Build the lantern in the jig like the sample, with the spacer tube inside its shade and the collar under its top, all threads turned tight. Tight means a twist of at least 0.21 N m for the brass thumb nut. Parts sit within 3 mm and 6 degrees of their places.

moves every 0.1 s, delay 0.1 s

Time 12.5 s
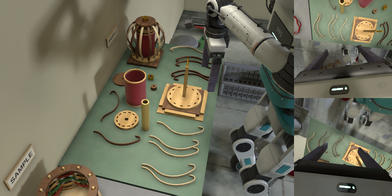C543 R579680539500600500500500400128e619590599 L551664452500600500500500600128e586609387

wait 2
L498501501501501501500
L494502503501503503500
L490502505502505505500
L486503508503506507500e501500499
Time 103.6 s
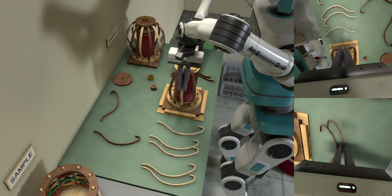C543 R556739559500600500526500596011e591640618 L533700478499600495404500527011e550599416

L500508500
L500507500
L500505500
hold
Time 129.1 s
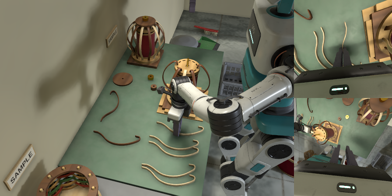C543 R548652555499597477511523597024e604610616 L528739452500600500542500591004e550644385

R499499492497500500500 L500486500
R498497483495500500503e499501501 L500471500501499500500e504484494
R497496477494500500500e495497497 L500457500502496499500
R497496474493500500506e495497497 L500448501503492498500
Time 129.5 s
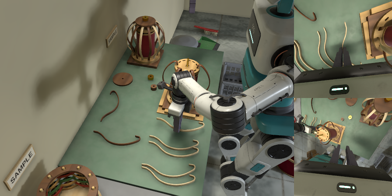C543 R547651549499596471511529595024e602610615 L528728452500600502539499592004e552639383

R496495470491500501500e494499497 L501445501505489498500
R496494467490500501506e493500497 L501445502506487498500
R496494466490500501500e492499496 L501445503506486497500
R496494465489500501500e493499496 L501445503506484496500
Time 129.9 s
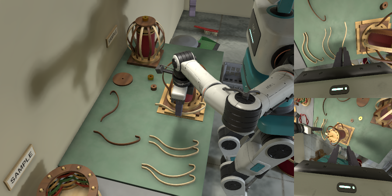C543 R545649535497591458510542590031e599609613 L529703453502599510521490597004e558630377

R496494465489500501500 L503446506508480493500
R496494466489500500505 L506447510510475490500
R496493466489500500500 L510452514512469486500
R495493466490500501500 L512458517513464483500
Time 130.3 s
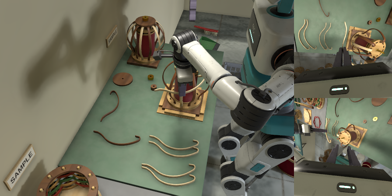C543 R543646520497583444510556582036e595609611 L531680457509596527481475595004e562626374

R496494467490500501500 L512460519515461481500e515496489
R497494470491500501503 L512462521516460480500e518497487
R497495475492500500500 L511466527515462480500
R497495480493500500500 L510473533514465480500
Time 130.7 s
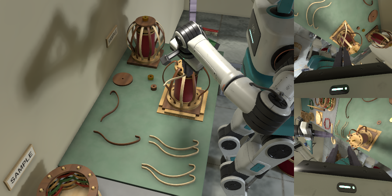C543 R542644507496575434509566574039e590610608 L537663466512584554425472560004e569624369

R498497486495500500500 L508485540512471481500
R499499488496500501500 L507496543510478483500
R498507486 L505502535507485488500
R497517483 L503503523504491493500e495496505
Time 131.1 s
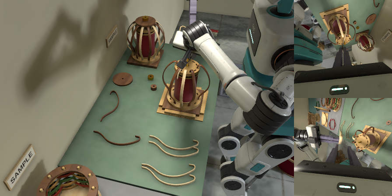C543 R540645499496571429509571570039e588610607 L540660484509572569404488525004e567624371

R498522478 L501502510502496497500
R497523477e487497488 L500501503
R498519481
R499513487
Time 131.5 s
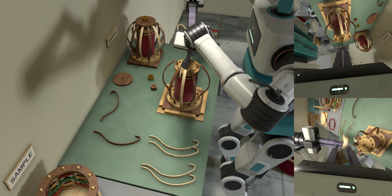C543 R539654490496571429509571570039e582610602 L540660486509571570403489523004e566623372

R499507494
hold
hold
hold
hold
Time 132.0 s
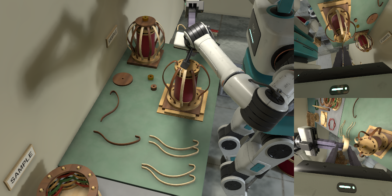C543 R539655489496571429509571570039e581610601 L540660486509571570403489523004e566623372

R501501501
R501501501500500500461
R501501501
hold
hold
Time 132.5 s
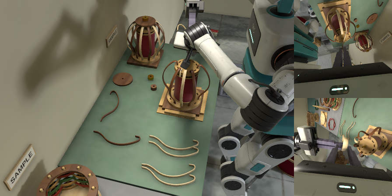C543 R540655490496571429509571570035e581610602 L540660486509571570403489523004e566623372

hold
hold
L500500500500500500519
hold
hold
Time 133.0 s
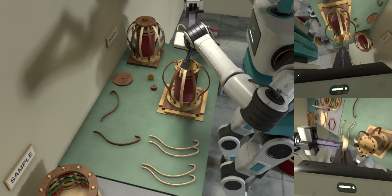C543 R540655490496570429509571570011e581610602 L540660486509571570403489523004e566623372

hold
hold
hold
L500498498
L499491491
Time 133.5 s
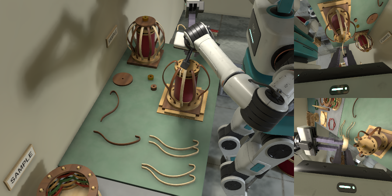C543 R540655490496571429509571570011e581610602 L540660486509571570403489523023e566623371

R500499501500499501500 L497485482500501501500
R502497505504496502500 L495490472497507505500
R504495511509491504500 L492502466494514510497
R506491517514485508500 L489521465491520515500
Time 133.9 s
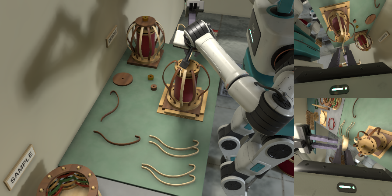C543 R540655491497573432504568573011e581609601 L538656477510573567406484531023e570625368

R509488524519479511500 L487536466488525519500
R511485531524473513500 L486541467487528521500e497504501
R511484537527469513500 L485542467487529521497e499503500
R511488542527465512500 L485542466487529519500
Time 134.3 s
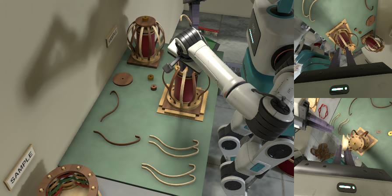C543 R544649503502591458466541585011e581600594 L532671462510586550432469567017e569627368

R510494544525462509500 L486541466487530516500
R508499544522462506500e500492492 L486541466486532513500
R507505541519464504500 L486541466486533512500
R504522532513471502500 L487542468487532511500
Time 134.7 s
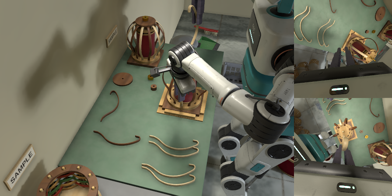C543 R549647524503600497417504555011e581597590 L525692445507596526485476596017e567631369

R502540521508478501500 L488543472487530509500
R500550514503484500500 L490546478488526507500
R499553510501488500500e495523514 L492548484490522506500e493509505
R500554507500492500500e496522512 L495548489493517504500e491509505
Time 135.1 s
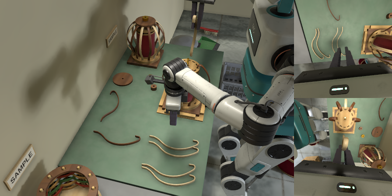C543 R549664531502600505406500533011e578606596 L521710435503600509522491597017e564636370

R500553506499496500500e495522511 L497545494494513503500e491510507
R501552505 L499534497496509502500
R501548504 L500521500498505501500
R501536503500500501500 L500510500
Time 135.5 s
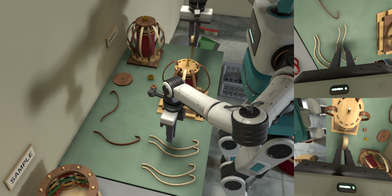C543 R549690533502600505404501528011e576616600 L520727433501600500540500592017e561640373

R501522502 L500503500
R501510501
hold
hold
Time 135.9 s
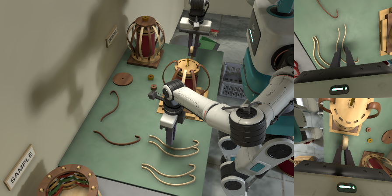C543 R550696534501600505404500528011e575619601 L520728433500600500540500592017e561640373

hold
hold
R501499507
R504499514
R506500519
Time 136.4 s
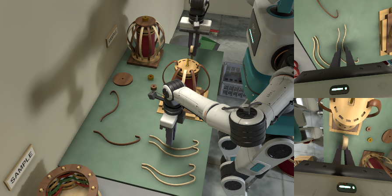C543 R551696537501600505404500528011e578619603 L520728433500600500540500592017e561640373

R505500520
R504500515
R503500510
hold
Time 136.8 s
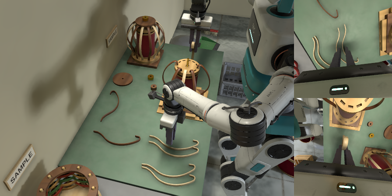C543 R552696544501600505404500528011e583621608 L520728433500600500540500592017e561640373

hold
R500500500
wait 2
R498500492e495495494
R496499484499500500500
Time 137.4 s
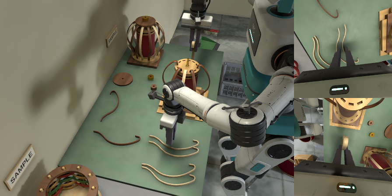C543 R552696544501600505404500528011e582620608 L520728433500600500540500592017e561640373

R494498479
R494498478498500501500
R495499483
R497500489
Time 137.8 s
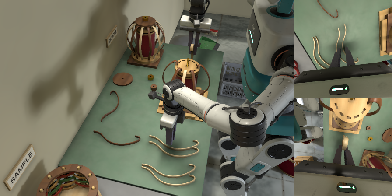C543 R550695535501600503404500528011e577619602 L520728433500600500540500592017e561640373

R498500494
hold
hold
hold
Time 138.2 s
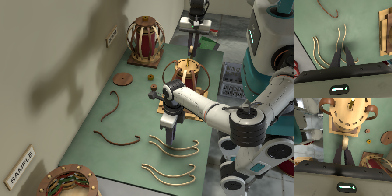C543 R549695533500600503404500528011e576619601 L520728433500600500540500592017e561640373

hold
R498502492 L501510499
R495504483499500500500 L501519499
R494505481 L500521498
R495505484 L500518499
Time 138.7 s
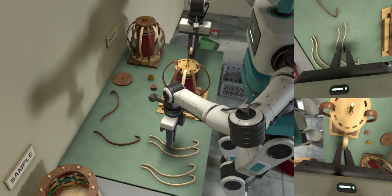C543 R548697527501600502404500528011e572619596 L520735432501600500540500592017e560643374

R497506491 L501514500
R498506496 L501511500
R499508499 L500506500
R500509500e499501500
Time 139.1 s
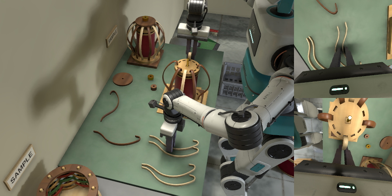C543 R547699525500600502404500528011e569620594 L520739432500600500540500592017e559644374

R501510501e499501499
R500509500 L500500500
hold
R500503500
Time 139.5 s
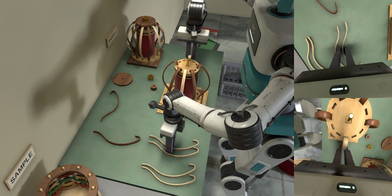C543 R547702525500600502404500528011e569621594 L520739432500600500540500592017e559644374

hold
hold
R500503500500500500517 L500500500500500500482
hold
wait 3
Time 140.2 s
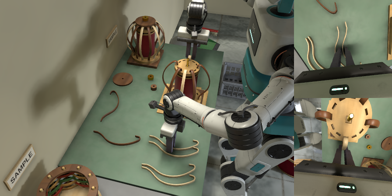C543 R547703525500600502404500528028e569621594 L520739432500600500540500592005e559644374

hold
R500492501 L500493500
R500481502 L499480500
R501468502499501500505 L500465501502495499500
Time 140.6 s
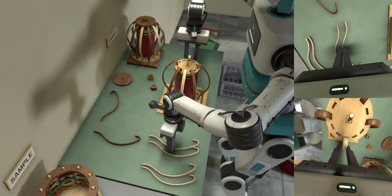C543 R547701525500600502404500528028e570619594 L520737432500600500540500592004e560643373

R501457503498503500500e507492503 L501453502505488498500e512483490
R500451502497506500509e515481507 L501447502507482497500
R500450499494511499500e519476507 L501446503509478496500
R500452493490518498510 L503447507511476494500
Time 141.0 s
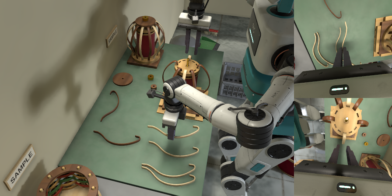C543 R547682526500600498406501534037e576612597 L520716433502600509520491597004e567637368

R498459487487524496500 L505447512511474492500
R496466482483529494500 L508450519511473490500
R494470478480533493500 L512454527511473489500e504488499
R493471475479535490500 L516458534511473487500
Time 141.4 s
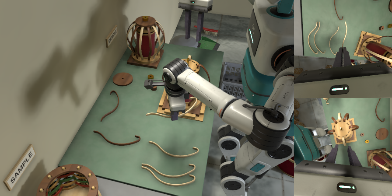C543 R546664519501597475427518566040e582610602 L524694440507596527479475594004e570632366

R494470474479535487500 L518461538511473486500
R493471475479533484500 L519463539512473485500
R494472477480530483500e508501507 L519463539512473485500
R495475481482526484500 L518464541511473485500
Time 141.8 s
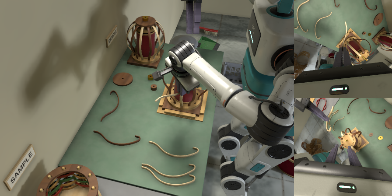C543 R543651508500584446474552581040e585611606 L532676456511588546438470572004e571629367

R495479484486520487500 L516467544511474484500
R496486489490514490500 L513473546511476484500e496490505
R497491493493509494500 L510481546511479484500e493490508
R499500492496505497500 L507488539509483486500
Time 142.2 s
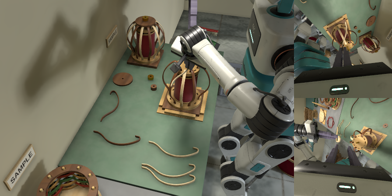C543 R541643502497572431507569572040e587612608 L538663476510577563410479539004e568625369

R498511486 L504494527506489490500
R497520480 L501498514503494495500
R497524477 L500500505
R498521479
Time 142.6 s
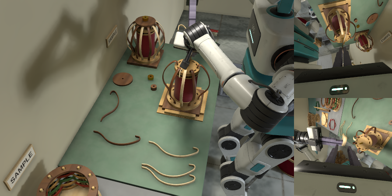C543 R540649495496571430510570570040e583612604 L540660486509571570403489524004e566624372

R499516484
R499510491
R499505496
hold
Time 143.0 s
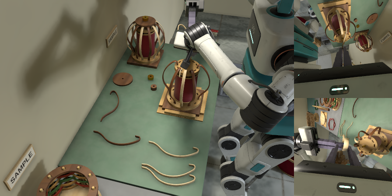C543 R539655489496571429510571570040e580613602 L540660486509571570403489524004e566624372

hold
R500499501
hold
hold
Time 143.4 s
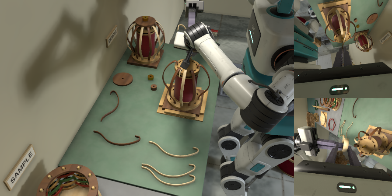C543 R539655489496571429509571570040e580613602 L540660486509571570403489524004e566624371

R500500500
hold
R500500500500500500460
hold
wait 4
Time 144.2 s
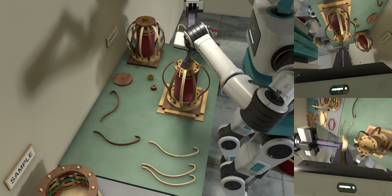C543 R539655490496571430510570570011e580613602 L540660486509571570404489524004e566624371

L500500501500500499519
hold
hold
hold
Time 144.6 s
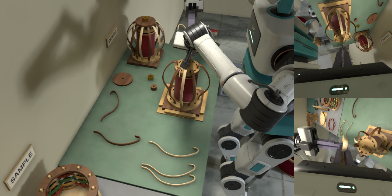C543 R539655489496571429510571570011e580613602 L540660486510571570403490524023e566624372

hold
hold
L499495494
L498486485
R500499502501498502500 L496486474499504504500
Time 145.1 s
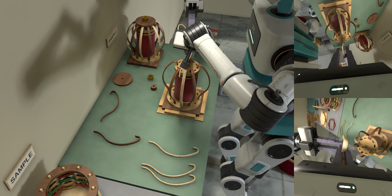C543 R539655490496571429509571570011e580613602 L540658483510571570403490524023e567624370

R499497505504493505500 L493496465496511509500
R498495509508487509500 L489513461492519514500
R497493513512481513500 L486530460489525518500e501504498
R495491518515475516500 L485539460487527520497
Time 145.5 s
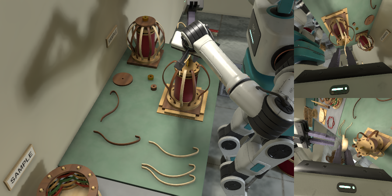C543 R539653493498576435492564576011e578611599 L536660469511578562413477544023e570627367

R494489521518470519500 L485540460487528521500
R492489522519466519500e492484478 L484540460487530520500
R491491522519463517500e492484475 L484540460487531518500
R489492521519462515500 L485540460487532515500
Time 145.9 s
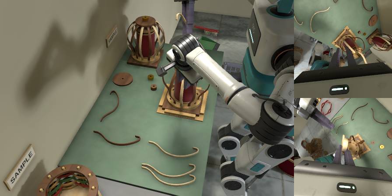C543 R536649502501591458441535573011e574605590 L529678451508590542450468580020e571631366

R488492520519461513500 L485539460487533512500
R487493519518460511500 L485539461486532511500e497504501
R485493517517459508500 L486541464487531510500
R485495517516458506500e493494474 L489544470488529509500
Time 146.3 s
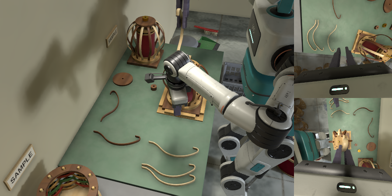C543 R530645510501599485405505530011e570601578 L522695434506598520500480598020e570634366

R486500518513456505500e498493483 L491549477490524507500
R486504519510457503500e503492493 L494550485492519505500
R487508520507460502500e503496501 L497550492493515503500
R488520516504466501500e499507508 L499543496495511502500
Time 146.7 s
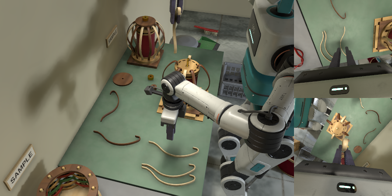C543 R523646520498600504408500461011e570599574 L519720425502600503537496593020e567639368

R489536511502475501500 L499529499497507502500
R491548507501482500500 L499516500
R492552505500486500500 L500506500499501500500
R493553504500490500500
